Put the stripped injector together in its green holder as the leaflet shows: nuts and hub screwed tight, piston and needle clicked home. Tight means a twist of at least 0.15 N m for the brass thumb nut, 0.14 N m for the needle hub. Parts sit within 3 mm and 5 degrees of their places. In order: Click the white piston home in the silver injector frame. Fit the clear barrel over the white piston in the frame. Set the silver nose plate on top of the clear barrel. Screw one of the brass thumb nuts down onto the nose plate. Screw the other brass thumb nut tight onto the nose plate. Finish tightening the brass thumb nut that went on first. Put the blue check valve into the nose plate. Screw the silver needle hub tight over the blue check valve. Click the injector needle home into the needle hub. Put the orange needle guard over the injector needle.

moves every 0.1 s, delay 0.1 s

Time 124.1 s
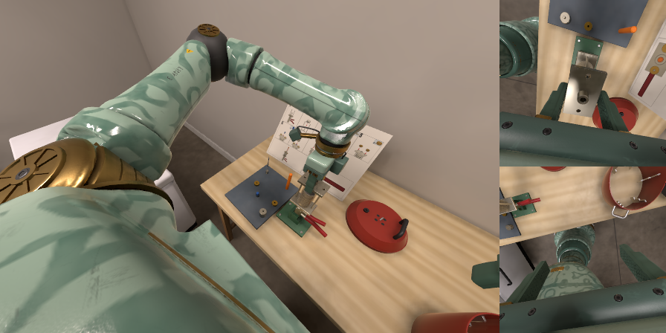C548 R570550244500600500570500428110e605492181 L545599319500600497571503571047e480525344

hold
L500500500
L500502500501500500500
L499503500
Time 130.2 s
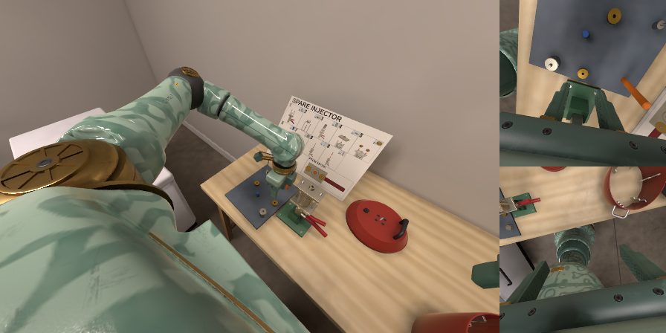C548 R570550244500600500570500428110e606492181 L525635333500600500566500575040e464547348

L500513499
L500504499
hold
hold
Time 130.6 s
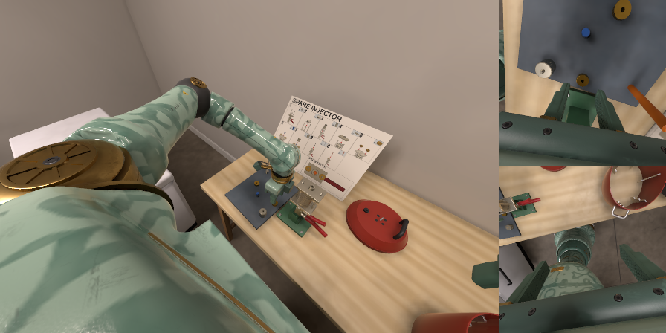C548 R570550244500600500570500428110e606492181 L525640332500600500566500575040e465549348

L499512501500499500500
L498524501
L498527500
L499521499500500500500
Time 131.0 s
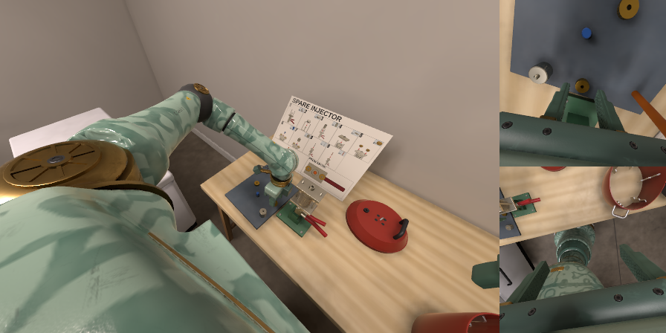C548 R570550244500600500570500428110e606492181 L524648333500600500566500575040e466554347

L500512499
hold
hold
L500499500500500500474
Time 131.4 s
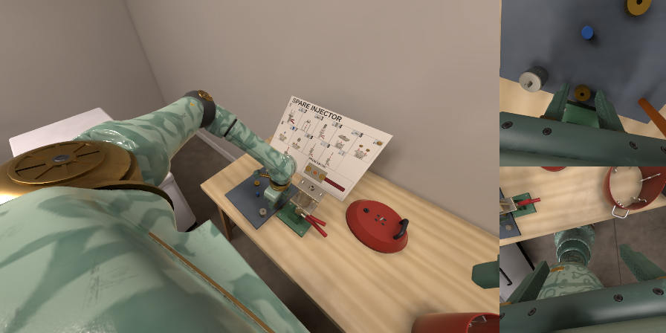C548 R570550244500600500570500428110e606492181 L524651333500600500566500575040e467556346

hold
hold
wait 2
L499500499500500500492
hold
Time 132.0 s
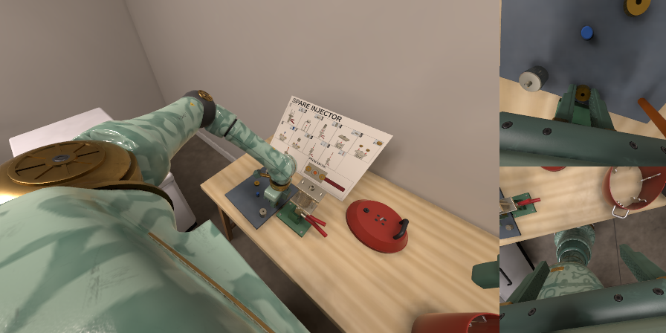C548 R570550244500600500570500428110e606492181 L524651333500600500566500575021e467556346

hold
hold
L500485500
L500468500
L500451501
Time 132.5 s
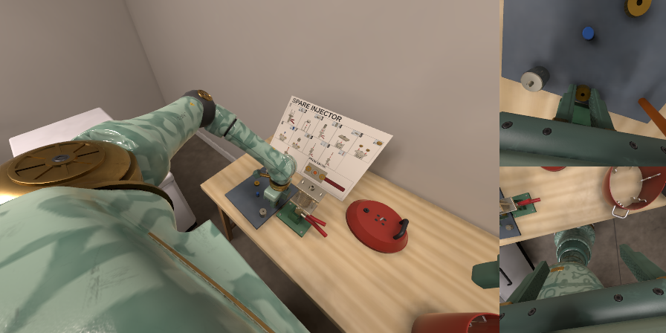C548 R570550244500600500570500428110e605492181 L524647333500600500566500575021e465552347

L499441500
L499436500e490462503
L500437500500498501500
L502445498500487501500
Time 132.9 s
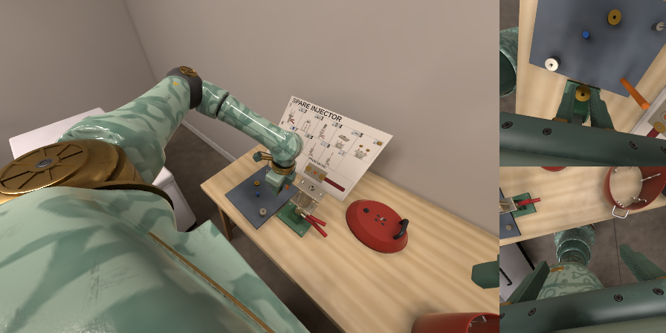C548 R570550244500600500570500428110e606493181 L525623333501600500565499576021e460538349

L504455496499474501500
L506465496499462501500
L508473495499455501500
L508479494499452500500
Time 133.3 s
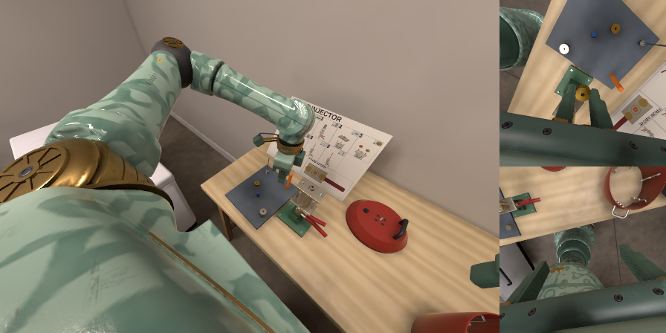C548 R570551244500600500570500428110e606493181 L527606332501600500528500596021e461527348

L508483494499451500500
L508487495499451500500
L509489495500451500500e512479494
L508490495500451500500e512478493
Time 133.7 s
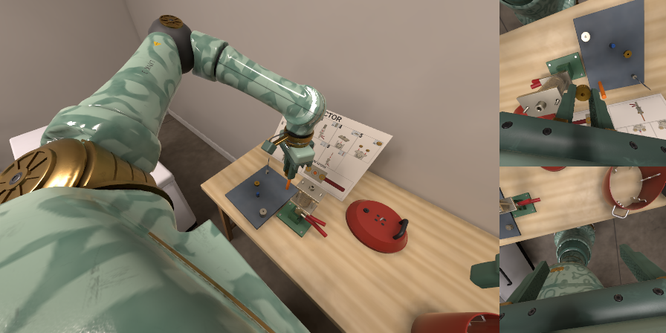C548 R570551244500600500570500428110e606493181 L530599329502600500458501591021e465519346

L508491495500451500500
L508491495500451500500
L508491495500451500500e514485492
L508492495501451500500e511489494
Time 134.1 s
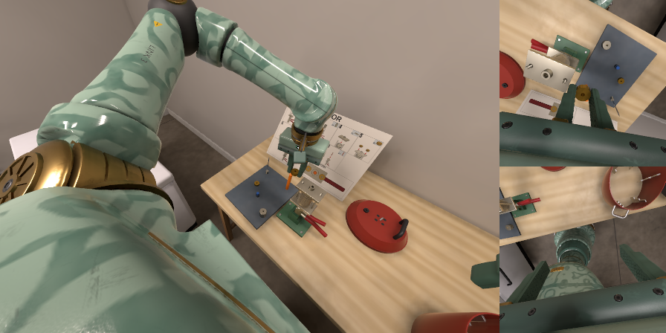C548 R570550244500600500570500428110e606493181 L534595328502600502409501541021e470511343

L507492494501451501500
L507492494500453500500
L507492495500457500500
L505494496500466500500
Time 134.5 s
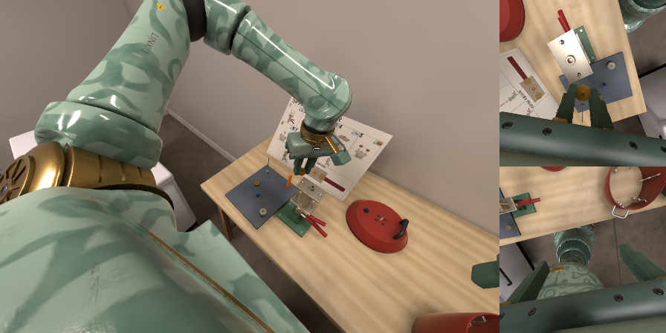C548 R570550244500600500570500428110e606492181 L537592325500600504404501473021e476504339

L503496497501477501500
L501498499500488500500
L501498500500496500500
L500499500
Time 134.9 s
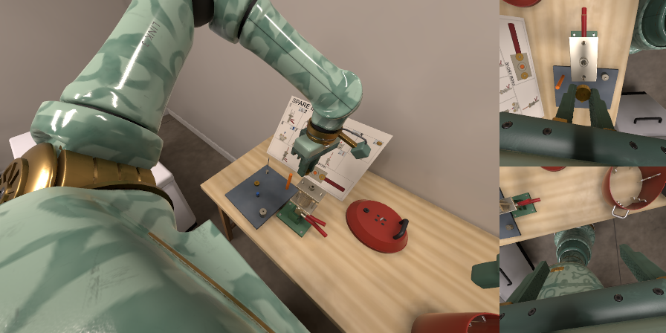C548 R570550244500600500570500428110e605492181 L538591325499600504416502446021e478501337

hold
L500501499
L500507497
L501514496
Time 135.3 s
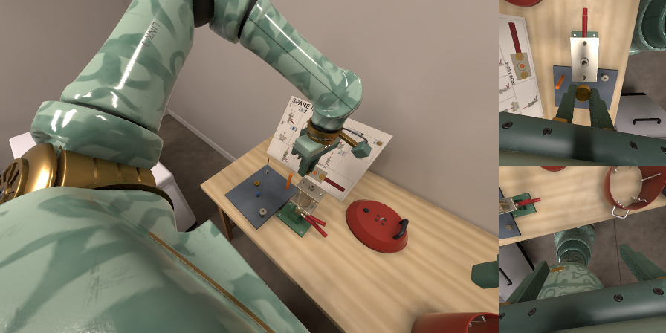C548 R570550244500600500570500428110e606492181 L539592324499600505416501446021e479502337

L501516497499499500500
L501513499
L500507500
hold
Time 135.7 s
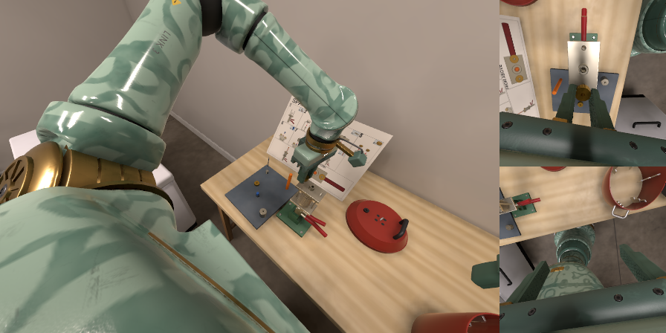C548 R570550244500600500570500428110e606492181 L539597324499600504416501445021e481504337

hold
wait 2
L500501500500501500500
L500502500
L500503500
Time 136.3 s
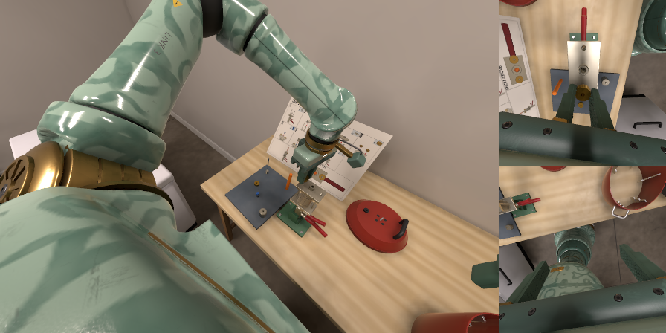C548 R570550244500600500570500428110e606492181 L539598324499600504416501446021e481505337

L500504500
L499505500
L499505500
L500504500
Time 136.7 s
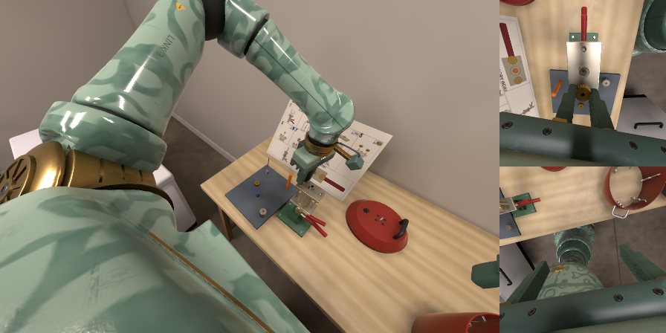C548 R570550244500600500570500428110e606492181 L539600324499600504416501446021e482506338

L500504500
L500505499
L500500500
hold
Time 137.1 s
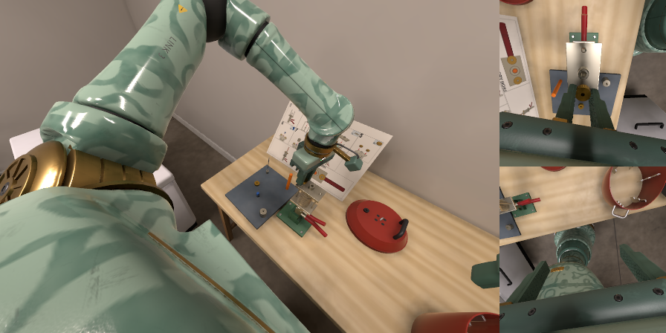C548 R570550244500600500570500428110e606493181 L539600324499600504416501446021e482506338

hold
hold
hold
L500500499
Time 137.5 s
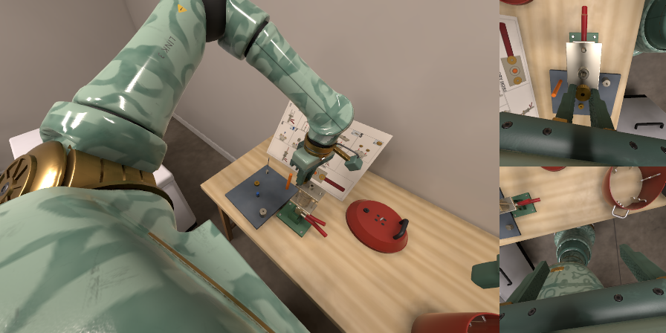C548 R570550244500600500570500428110e606492181 L539600324499600504416501446021e482506338

L500500499500503500506
L500500499500521500500
L500500499500542500500
L500500500500554501500
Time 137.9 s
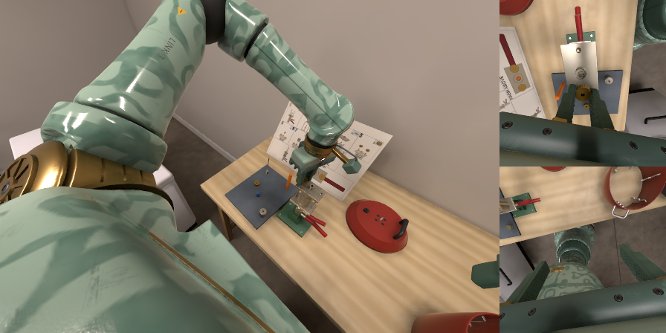C548 R570550244500600500570500428110e606492181 L539600324499600504404500474022e481509339

L500500501499557501500
L500500501499557501500
L500500500500557501500
L499500500500557501500
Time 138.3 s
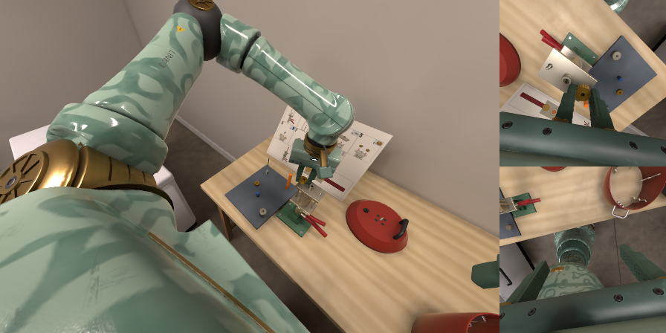C548 R570550244500600500570500428110e606492181 L539600324499600504415497553022e478516343

L499500499500557501500
L499500500500557501500
L500500500500557501500
L500500500500557502500
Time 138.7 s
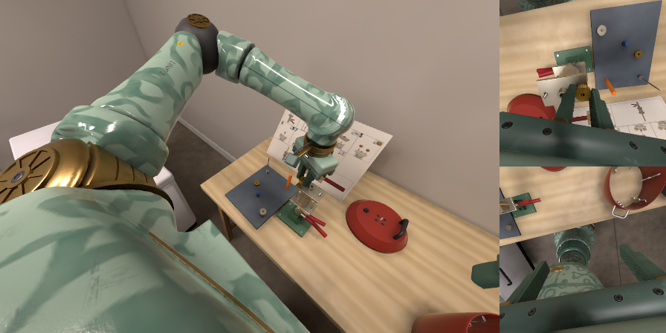C548 R570550244500600500570500428110e606492181 L539601324499600504482496598022e476523345

L500500500500557502500
L499500500500557501500e498511502
L499500499500557501500
L499500499500556501500
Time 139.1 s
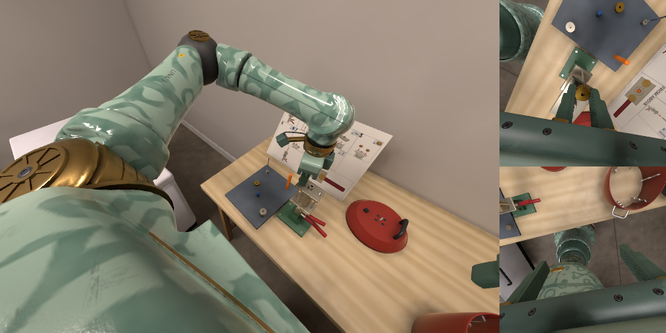C548 R570550244500600500570500428110e606493181 L539601324499600504561497579022e475529346

L500500500500557501500
L500500500500557501500
L499500500500557501500
L499500500500556501500
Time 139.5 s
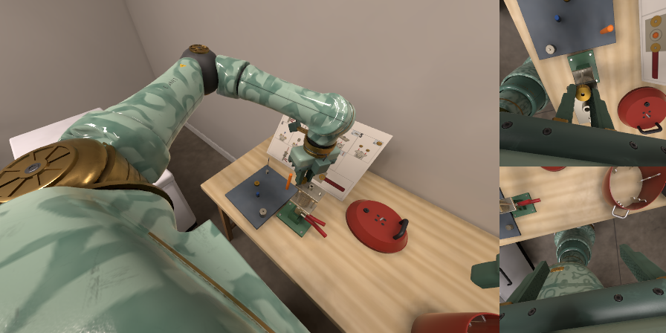C548 R570550244500600500570500428110e606493181 L539601324499600504600501508022e474535347

L499500500500557501500
L500500500500557501500
L500500500500557501500
L499500500499557501500
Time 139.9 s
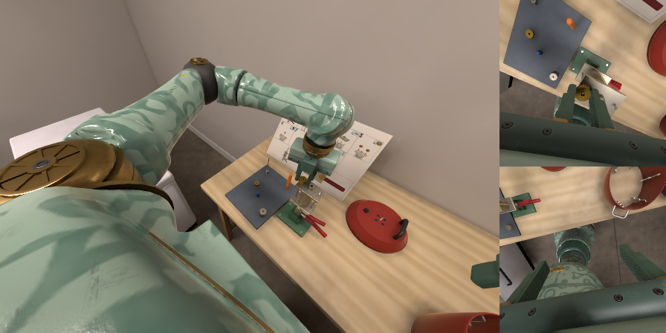C548 R570550244500600500570500428110e606493181 L539601324499600504573504432022e473541347

L499500500499557501500
L499500500500557501500
L500500499500557501500
L500500499500557501500
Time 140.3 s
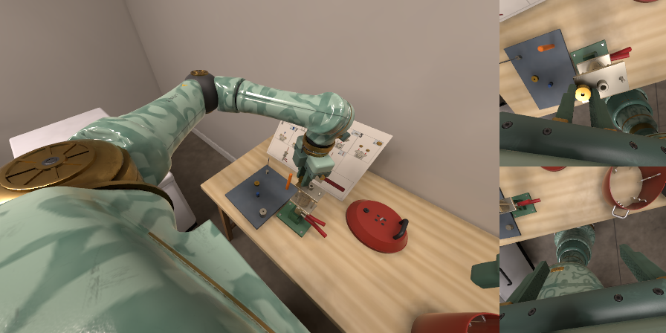C548 R570550244500600500570500428110e606493181 L539601324499600504499504400022e472546347

L500500500500557501500
L499500500500557501500e500509499
L499500500500554501500
L499500500500536501500
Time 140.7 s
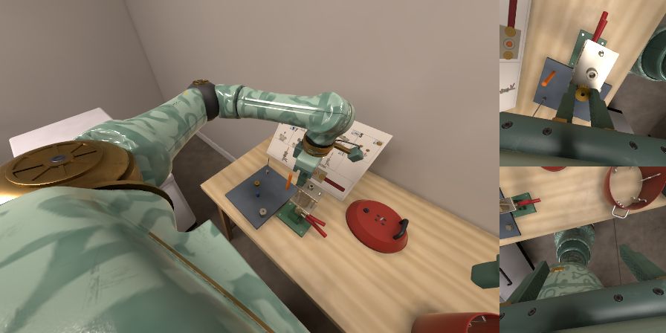C548 R570550244500600500570500428110e606492181 L539601324499600504426502432022e472551347

hold
hold
L500500499500500500500
hold
L500500499500500500511
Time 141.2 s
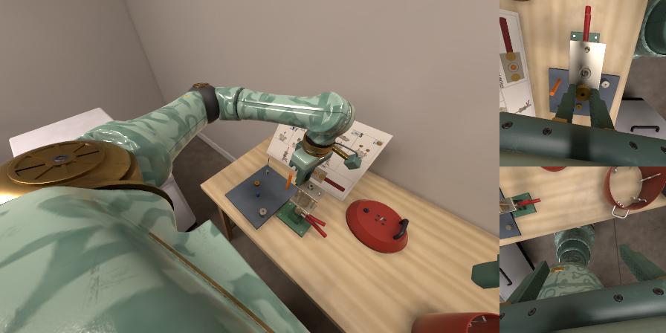C548 R570550244500600500570500428110e606492181 L539601324499600504418502442022e473552346

hold
hold
L499499500
L499499500500498500500
L500495500500479500500
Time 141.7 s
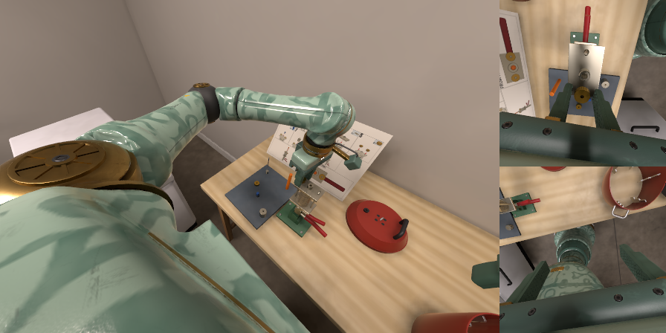C548 R570550244500600500570500428110e606492181 L539601324499600504419502442033e472551346

L500491500500456499500
L500491500501444499500
L500496499501442499500
L500499499500442499500
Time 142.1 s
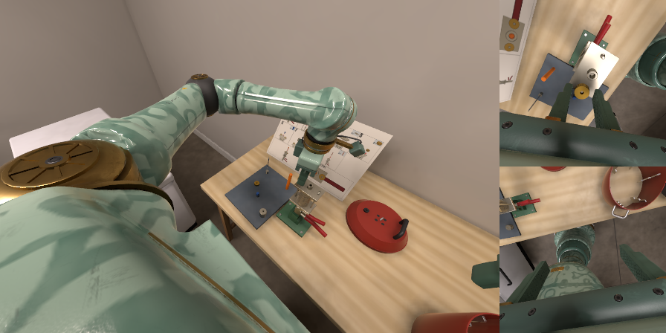C548 R570550244500600500570500428110e606492181 L539598324499600504468504405033e473544347

L500499499500441499500
L500499500500442499500
L500499500501442499500
L500499500501441499500
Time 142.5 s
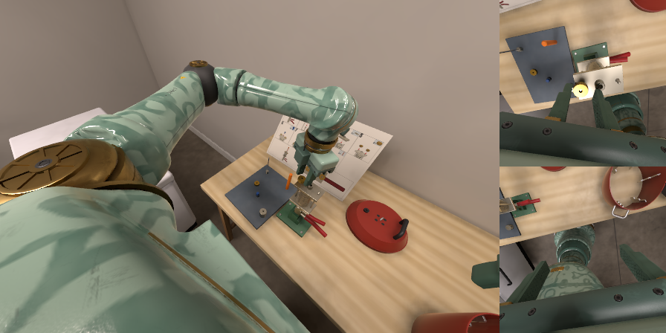C548 R570550244500600500570500428110e606492181 L539598324499600504550504414033e473538347

L500499499501441499500
L500499499500441499500
L500499499500442498500
L500499500501442499500
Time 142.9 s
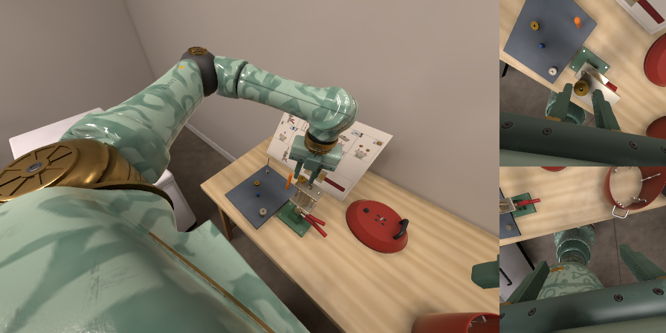C548 R570550244500600500570500428110e606492181 L539598324499600504598502482033e473532347

L499499500501442499500
L500499500500441499500
L500500499500442499500
L500500499500442499500
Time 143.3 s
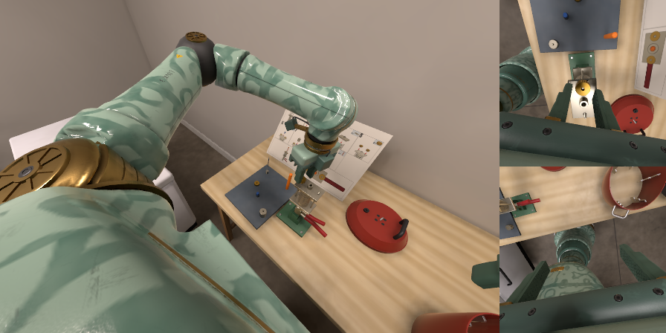C548 R570550244500600500570500428110e606492181 L539598324499600504578498562033e475526346

L500499499501442499500
L499499500501441499500
L499499500500441499500
L500499500500442498500
